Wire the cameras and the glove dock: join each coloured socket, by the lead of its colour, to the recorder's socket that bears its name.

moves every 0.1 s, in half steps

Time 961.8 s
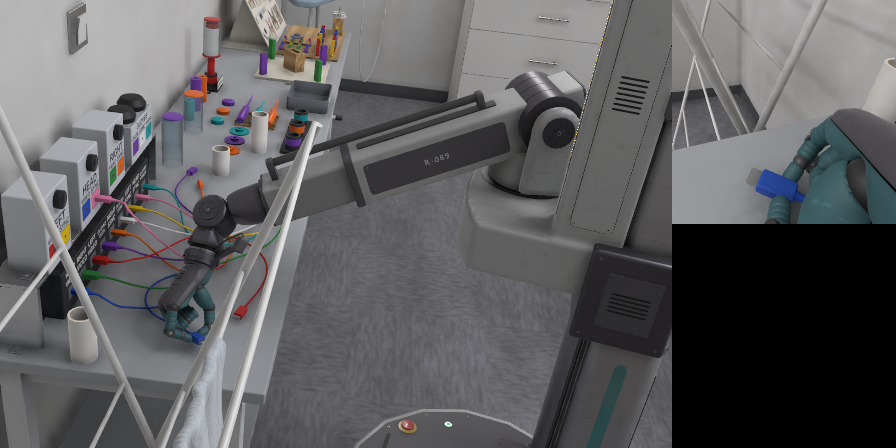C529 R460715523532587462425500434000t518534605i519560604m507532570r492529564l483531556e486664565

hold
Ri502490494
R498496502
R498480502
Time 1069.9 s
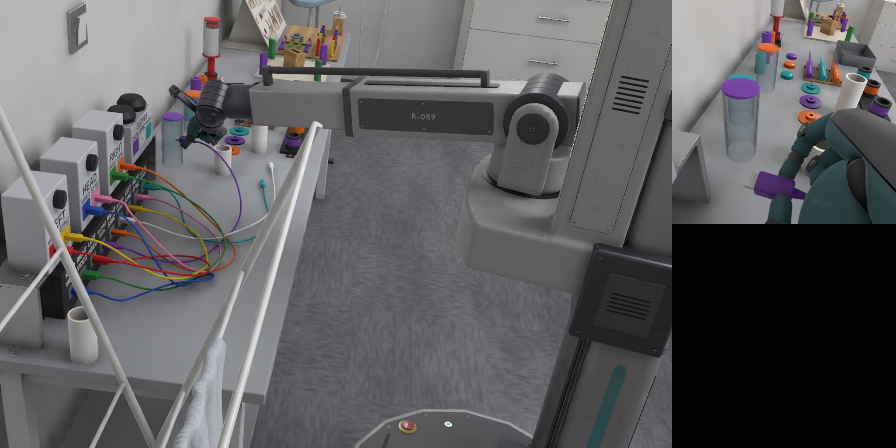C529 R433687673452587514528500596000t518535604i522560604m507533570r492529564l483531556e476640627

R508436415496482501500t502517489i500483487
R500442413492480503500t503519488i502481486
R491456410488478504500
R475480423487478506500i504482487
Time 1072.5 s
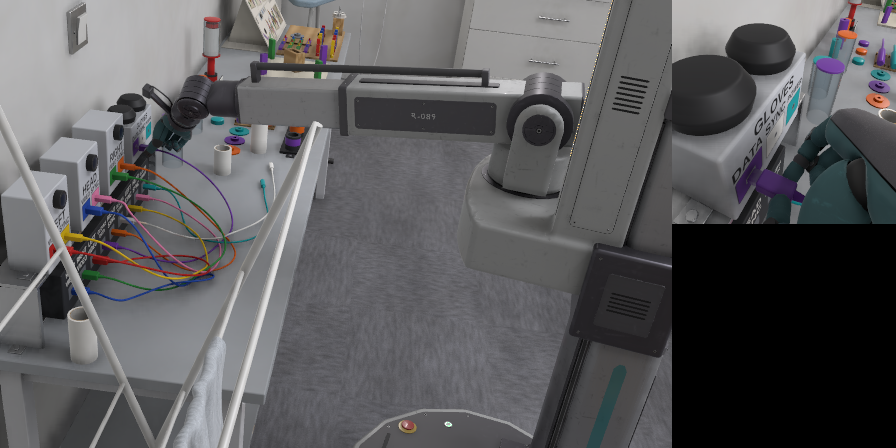C529 R416682643447584491501511599000t518535604i519560604m507533570r492529563l483531556e469635614

Ri502489494r500500499
Rt501511494i503488493
Rt501513492i503486491
R496500501t501515491i502484489
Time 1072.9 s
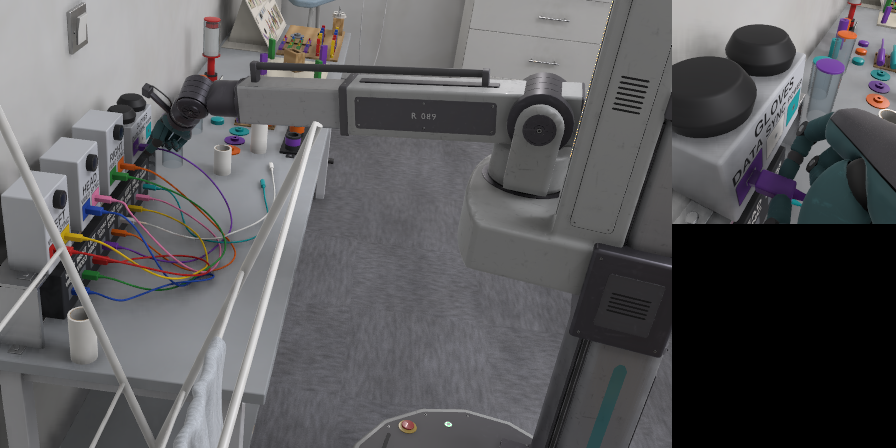C529 R416682644447584491501511599000t518535604i523560604m507533570r492529564l483531556e469635614

Rt502517489i499483488
Rt503519488i502482487
hold
R496500501500502500500t503521486i504480485
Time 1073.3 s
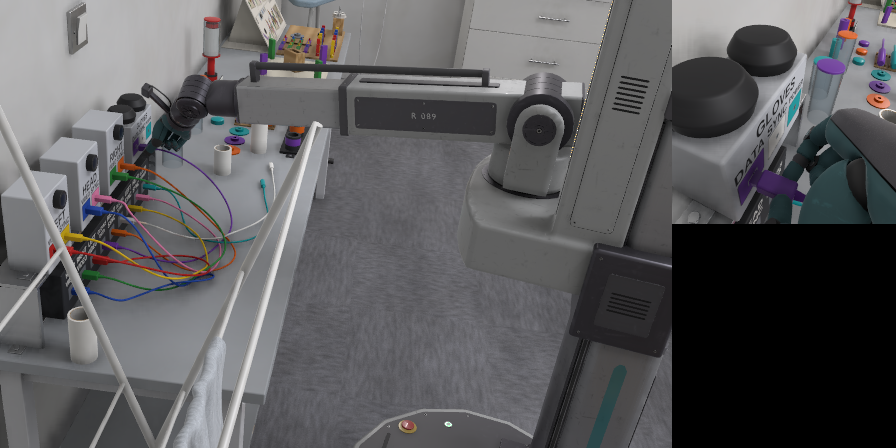C529 R415682643447584491501511599000t518535604i519560603m507533570r492529564l483531556e469635614

R496500499500506500500
R493500497502508500500
R489502498
R488502500500502500500
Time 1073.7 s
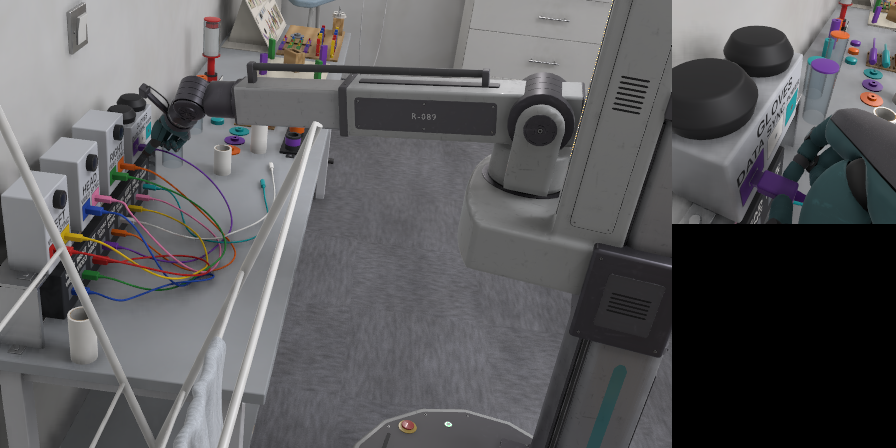C529 R415681643447584494505511599000t517535604i519560603m507533570r492529564l483531556e467635612

hold
hold
R490502500
hold
hold
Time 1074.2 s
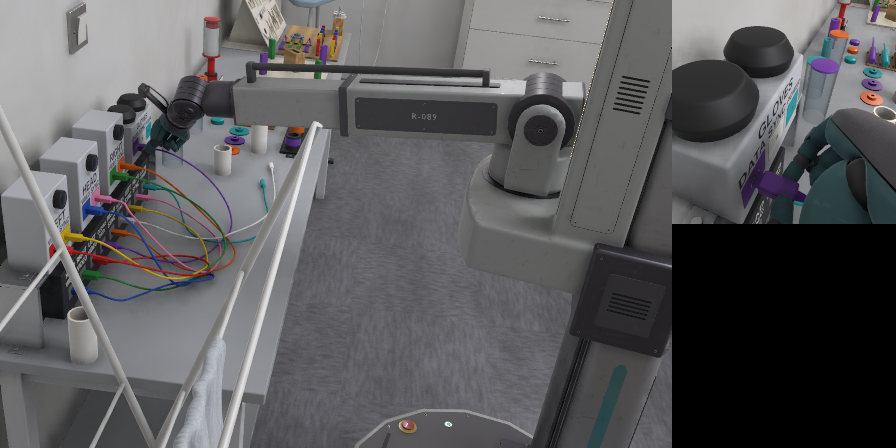C529 R415681643446584494506511599000t517535604i519560603m507533570r492529564l483531556e467635612

R490502500494498499500t506525482i506477481
R490502500488498500500t506528478i507475477
R486500500t506528477
R480502499
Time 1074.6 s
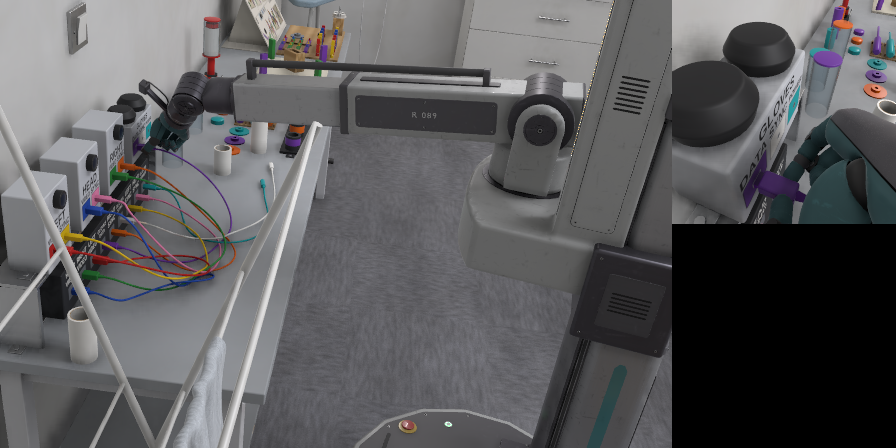C529 R414681643446584489505516599000t517535604i519560603m507533570r492529564l483531556e467634614

R482502499498500500500i507474477
hold
hold
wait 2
R486502500
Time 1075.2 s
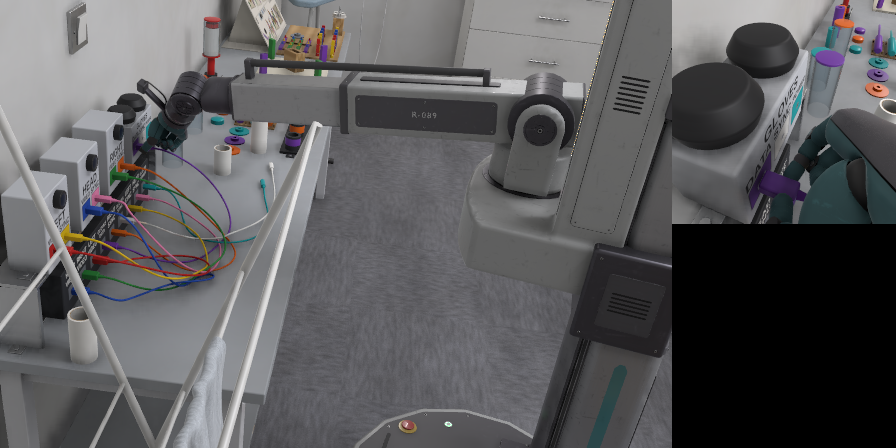C529 R413681643446583489506517598000t517536604i519560603m507533570r492529564l483531556e466634614

R484502501
R484502499
R482502499
hold
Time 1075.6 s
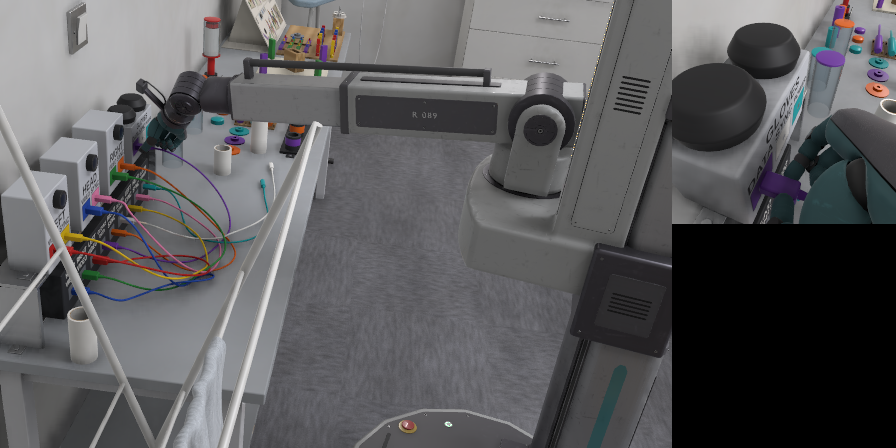C529 R413681643446583489506517598000t516536604i519561603m507533570r492529564l483531556e465634614

hold
hold
R490502500t504522484i505478484
R496502499t501508496i501492496r500500499
R500502498500498498500t500499500i500501500r500500501l501500500
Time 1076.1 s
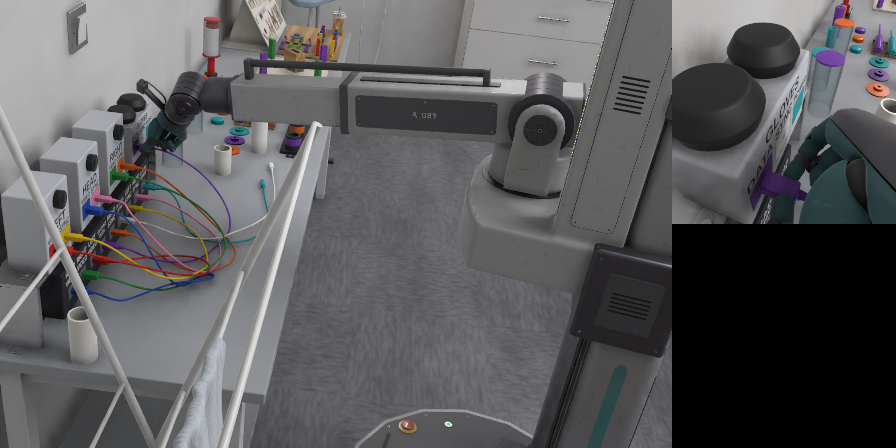C529 R413681643445583489506517598000t516536604i519561603m507533570r492529564l483531556e465634614

R500502500r499500500l499500500
R500502500t500499500r500500499l499500500
Rt500499500i500501500r500500499l500500501
Rt500497499i499502500l501500500
Rt500492501i499505501m500500505r500500503l501500504
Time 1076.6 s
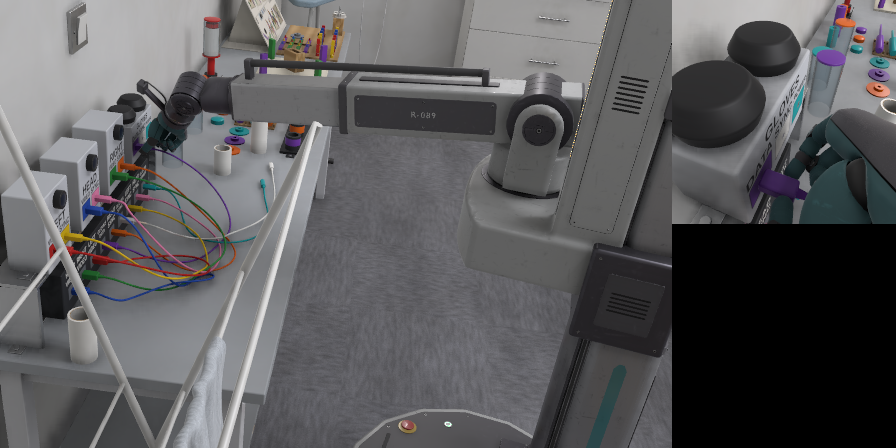C529 R413681643446583489505517598000t516534604i518564603m507533570r492529564l482531556e466634614

Rt501493501i499506501m500501510r500501507l500500505
R502496502t501496500i499504501m500501511r500501505l500501509
R511482502i500500501m499503510r499502509l500500508
R521468505m499503507l500501507
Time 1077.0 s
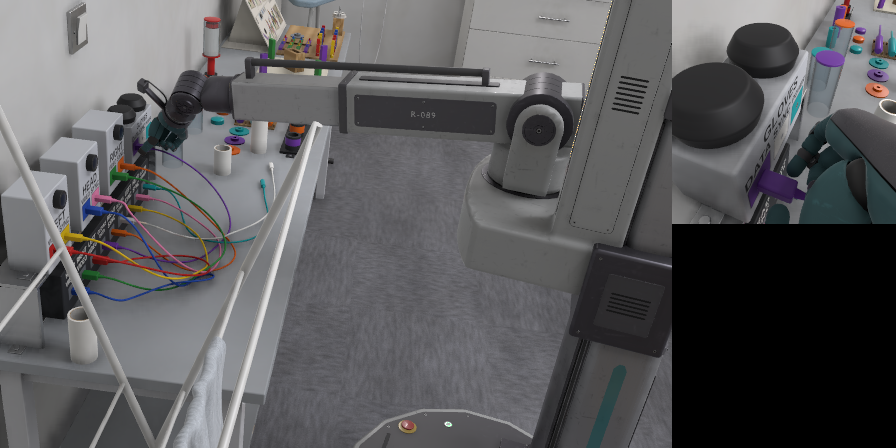C529 R414680643446584489505517598009t517527604i517569605m507534581r492530571l482531564e467633614

R534458510500502500500r499501506l500501505
R541456517500506500500m500501503r500501503l500501504
R554466532502516498500
R563482548503526495500
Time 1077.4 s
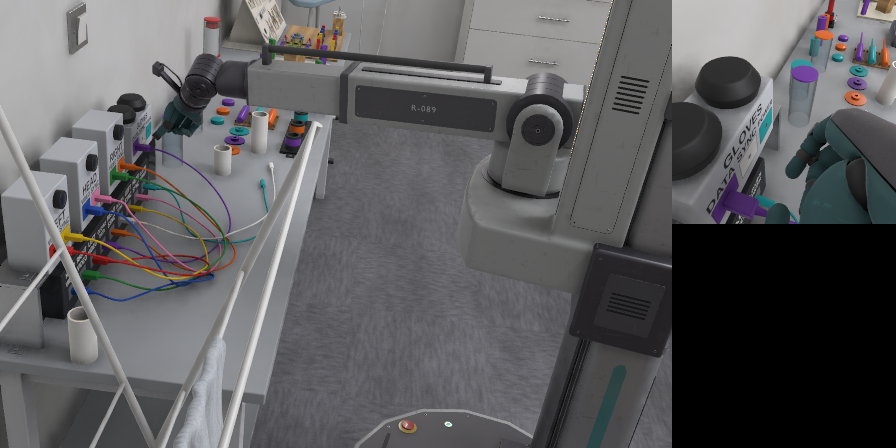C529 R421672645446584490509517598009t517528604i518568605m506536586r491531577l482532569e474625616

R567494562503532495500l500501502
R568500566503536495500
R568504568503538495500
R568504568505538495500
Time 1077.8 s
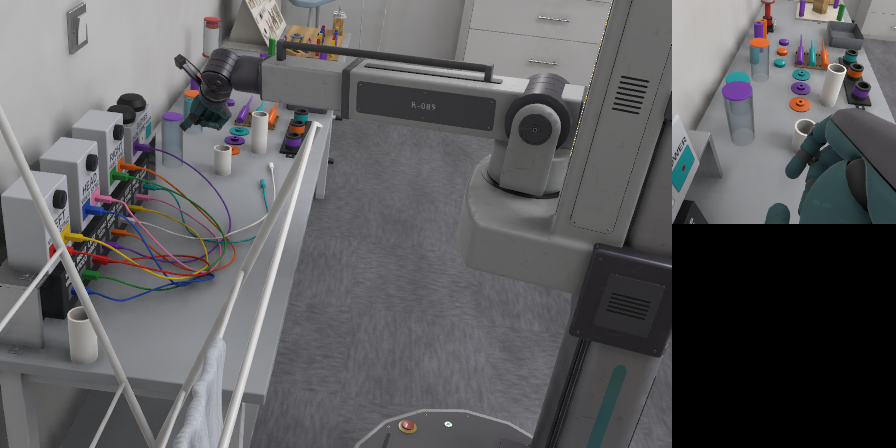C529 R438671660448585507535514593009t517528604i518568605m506536586r492532578l482532570e480625621

R568504568505536495500
R568504568503536495500
R568504568503538495500
R568504568505538493500
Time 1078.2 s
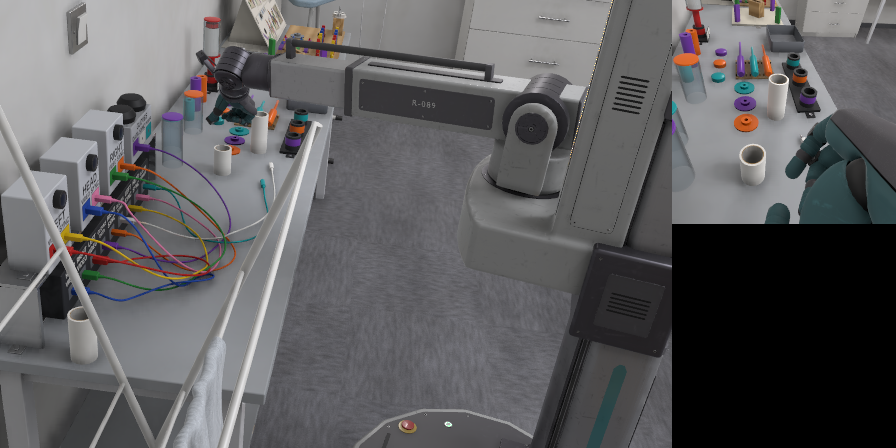C529 R453672675455586522558510580009t517528604i518568605m506536586r492532578l482532571e485625629

R568504568505538493500
R566504570505538495500
R566504570503538495500
R566504568503538495500
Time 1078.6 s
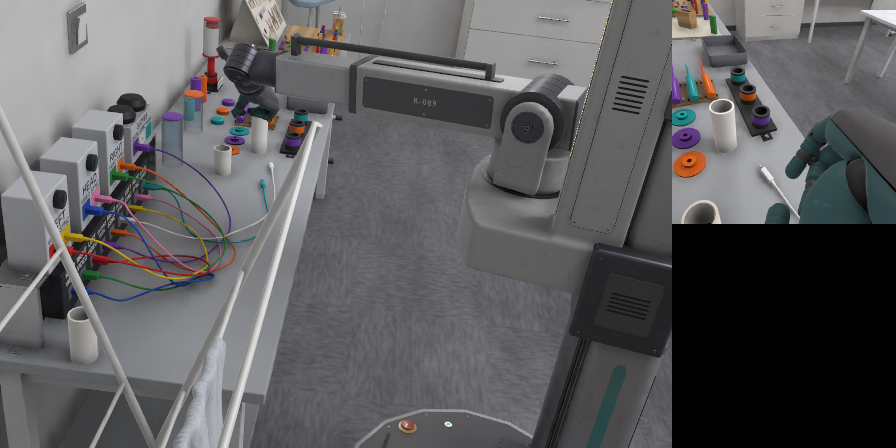C529 R468672690466587535578506562009t517528604i518568605m506536586r492532578l482532571e487627640

R566506568503538495500
R564512568505536493500
R555530562505534493500
R543552552503528495500
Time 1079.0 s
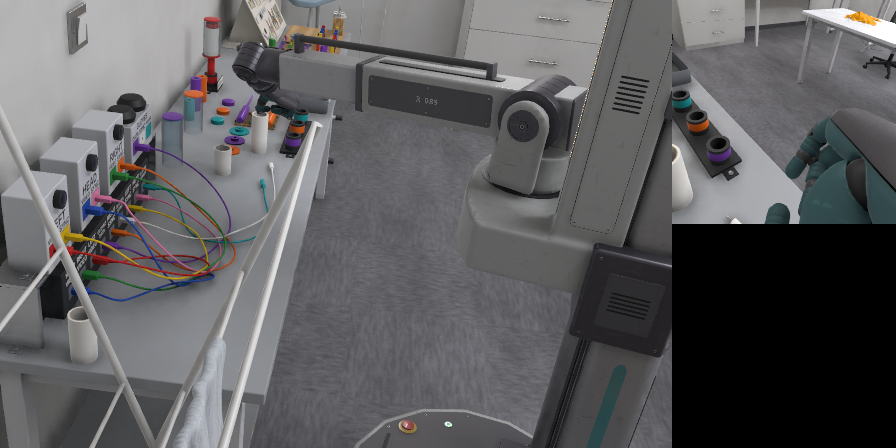C529 R481674702478587544591502542009t517528604i518568605m506536586r492532578l482532571e489631653

R524570536502520498500
R507582519
R495586507500504500500
R490586502
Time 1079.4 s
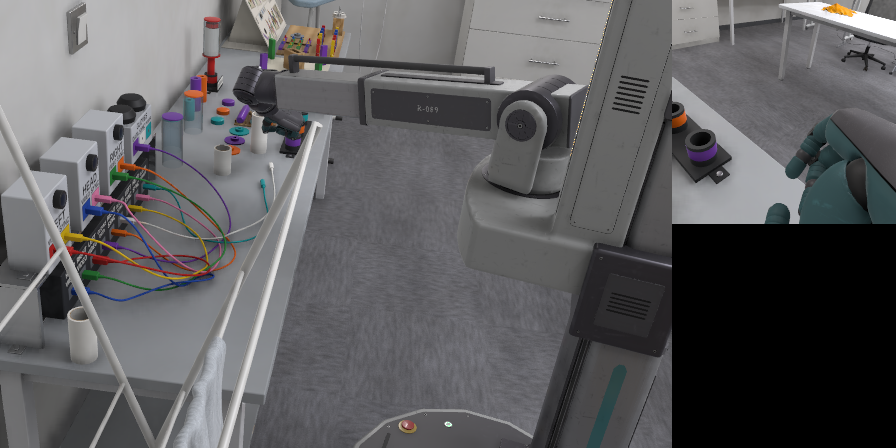C529 R485690709484587547595500531009t517528604i518568605m506536586r492532578l482532571e487645659

R486586500
R488586500
R490572500
R492554501
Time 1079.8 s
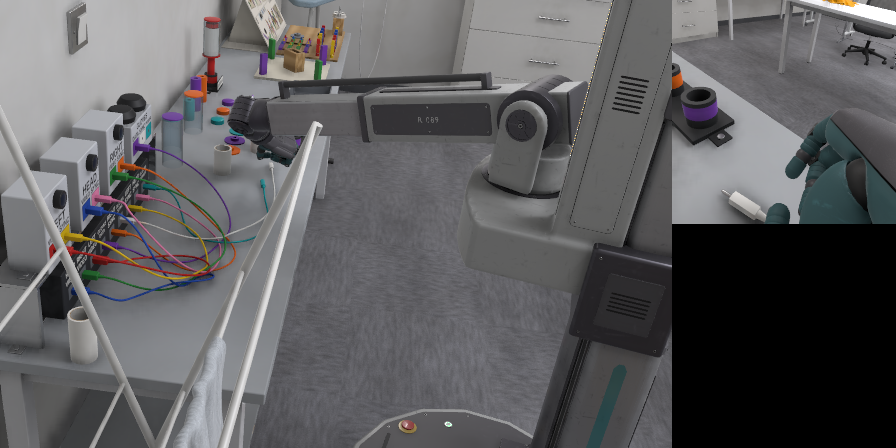C529 R483709709485587548595500530009t517528604i518568605m506536586r492532578l482532571e485661660

R496530501
hold
hold
hold
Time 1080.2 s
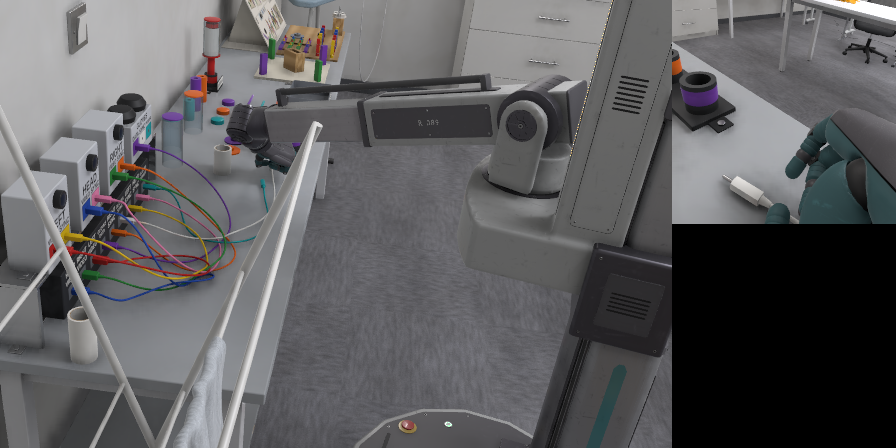C529 R482713709484587548595500530009t517528604i518568605m506536586r492532578l482532571e484664660

hold
hold
R496504513500506498500
R492510524500510498500t501505499i501495498m500500499r500499498l501500499
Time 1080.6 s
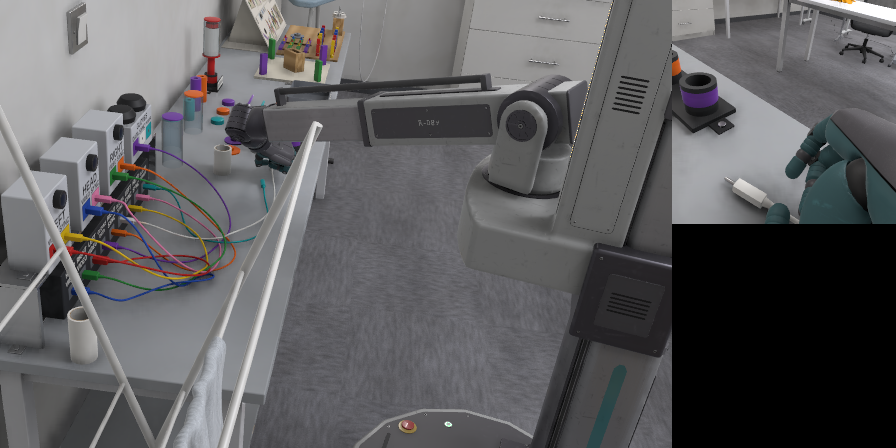C529 R482713710486587548596500529009t517528604i518568605m506536586r492532578l482532571e483664661

R491516530500512500500t500501500i500499500m500501501r499500500l501500500
R492518526502512500500t500504499i500496499m500501500r500500499
R493518517t501509497i502491496m500499497r500499496l501499498
R496518511t500499500i500499500m500500501r501500500l500500501
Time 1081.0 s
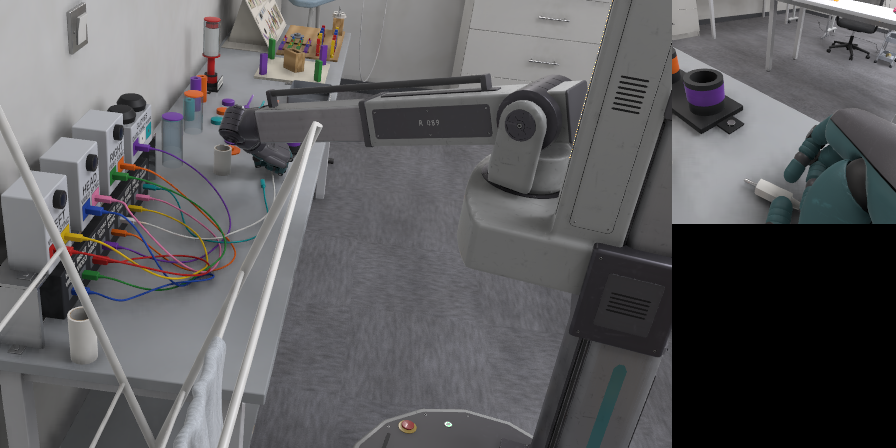C529 R481718716490586549598499522000t518535602i519560603m506536585r491531576l482532569e479668667

R499518506500502500500t500497501i500503501r500500501
R501516504m500501502
R500510502i499503501
hold
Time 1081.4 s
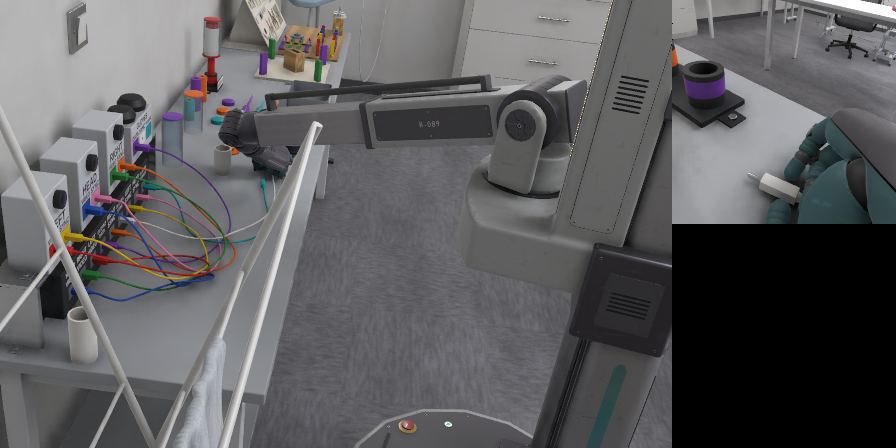C529 R481720716490586549598499521006t518530603i518565604m506536587r491531578l481532571e478671669

hold
Rt500503500i500497500
Rt499504501i500496500
hold
Rt500503501i501496500
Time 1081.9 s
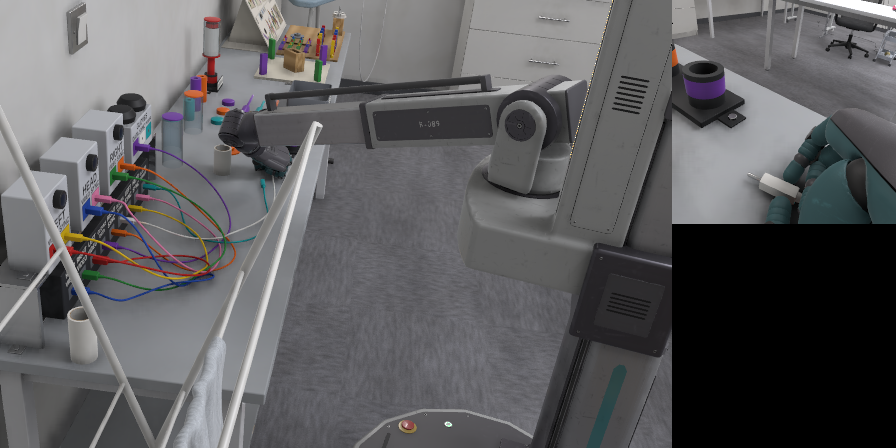C529 R481720716490586549598499521001t518533604i518561604m506536587r491531578l481532571e478671669

Ri501496499
Rt500502500i501495499
Rt499500500i500499500
Rt500505497i501495497m500499498r500499498l501500498
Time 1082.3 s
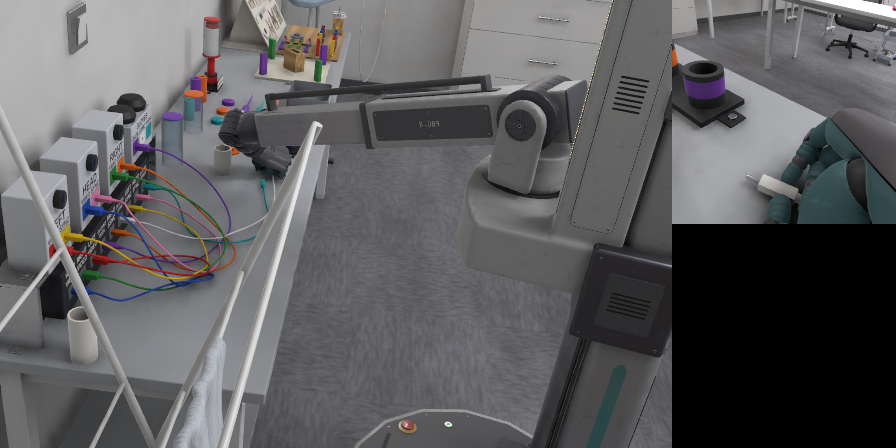C529 R481720716490586549598500521000t518534604i519559604m506536587r491531578l481532571e478671668

Rt501511494i502489493m500498496r500499496l502499496
Rt501515491i503485490m500498496
Rt501510494i502490493m500498496r500499496l502499496
Rt500505497i501496497m500498496r500499496l502500496
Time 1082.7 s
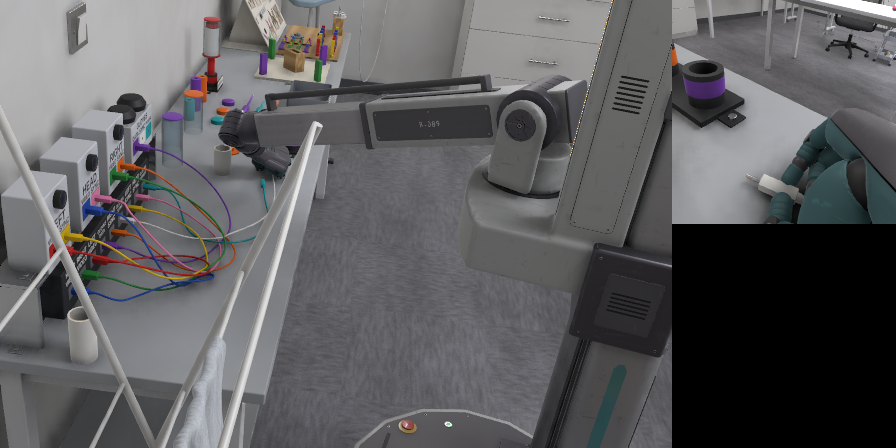C529 R481720716490586549598499521000t518536604i519557603m507534582r492530574l483531566e478671669

Rm500499496r500499496l501500496
Rm500499496r500499496l501499496
Ri501494497m500499496r500499496l500499496
R498496500m500499496r500499496
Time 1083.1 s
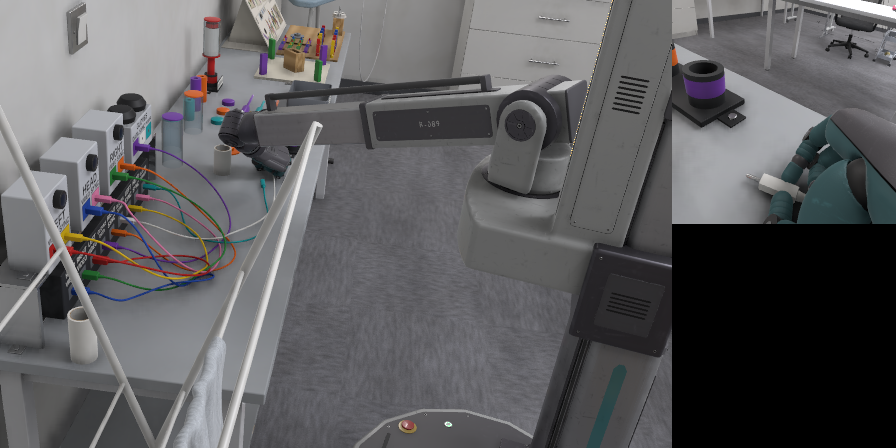C529 R481720716490586549598499521000t518537603i520558603m507533577r492529570l483530560e478671669

R500486500m500499496r500499496l500500498
R500478500m500499496r500499496l501501498
R500476500
R498482500m500500497r500500497l500501499
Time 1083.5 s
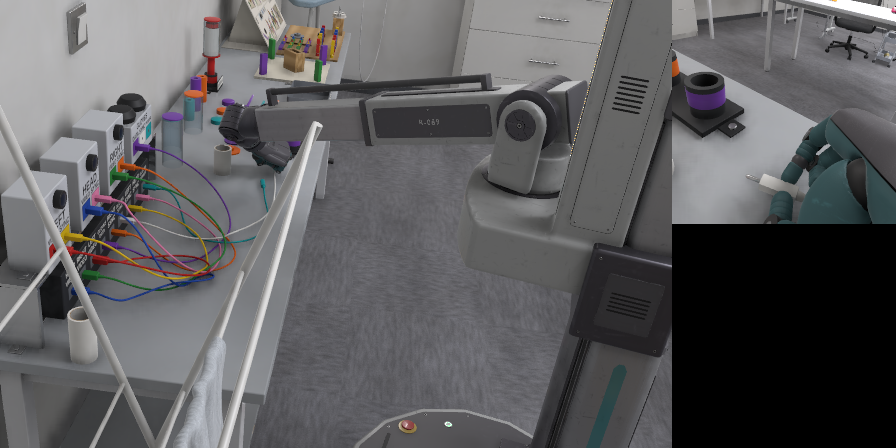C529 R481716716490586549598499521000t518537603i520558603m507532573r492528566l484531558e478667668

hold
hold
Rm500501498r500501498
hold
R500488500
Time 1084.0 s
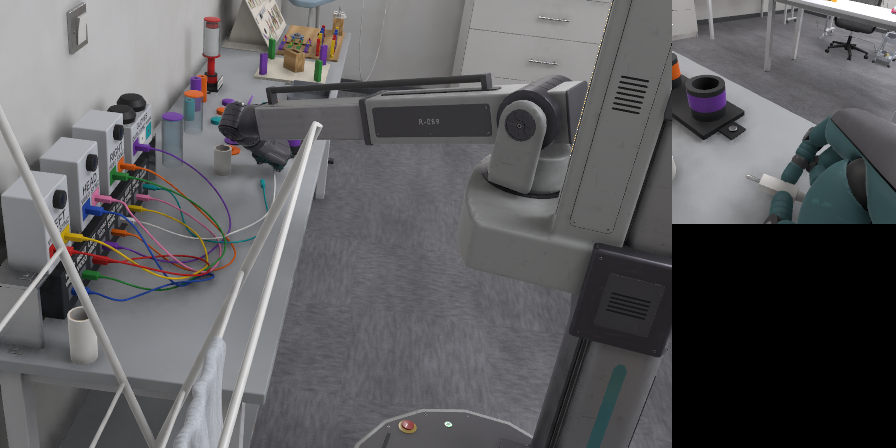C529 R481715716490586549598499521000t518537603i520558603m507533570r492529565l483531557e478666668

R500470500
R494452491500494500500
R488436478500488500500
R481426461500482500500
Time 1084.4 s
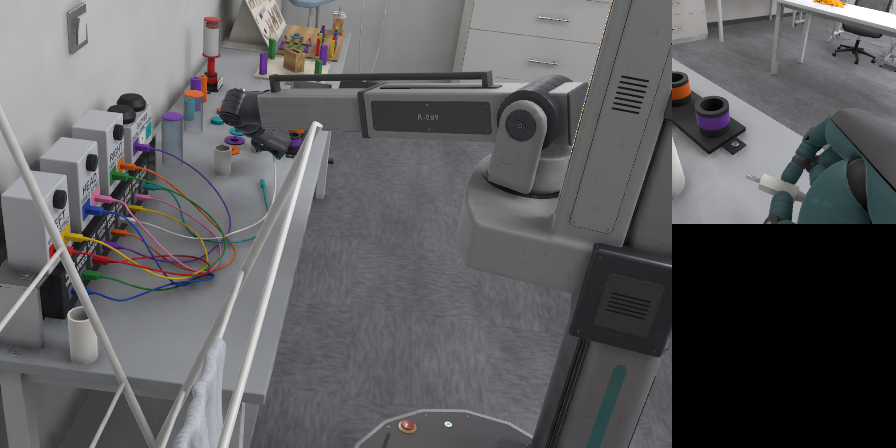C529 R479706714488586549597500525000t518537603i520558603m507533570r492529565l483531557e479658665

R475422447498476500500
R467428439500470500500r500500498l501500500
R463442435500466500500t501504497i501493496
R461454434500464500500t501506496i501491495
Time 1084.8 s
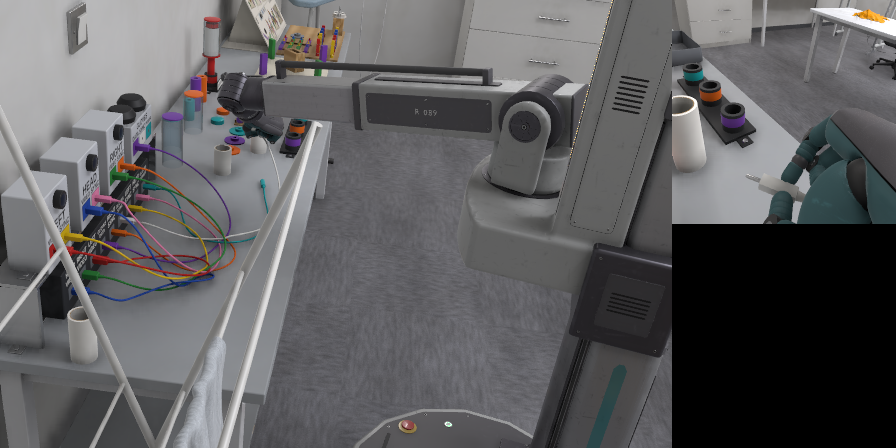C529 R472690699476587544588500548000t519537603i520558603m507533570r492529564l483531556e481645651

R461462436500462500500t501505497i501492496
R459466436500462500500t500504497i501494497
R459468438500464500500i501493496
R459468436500464502500i501494497
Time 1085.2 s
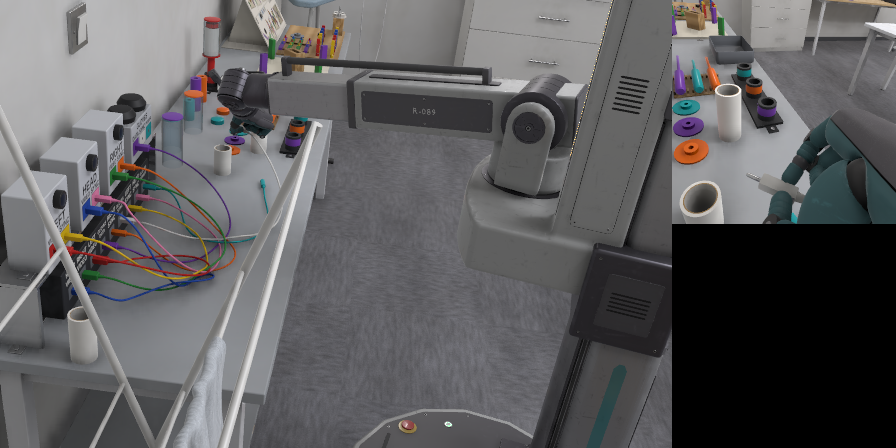C529 R462682685466587536572499570000t519537604i519558603m507533570r492529564l483531556e484638636

R459466436500462502500t500505496i501492496
R459468438498462500500i501493496
R457470438496462501500t501506496i502492495
R456472442492464503500t500508495i502490494
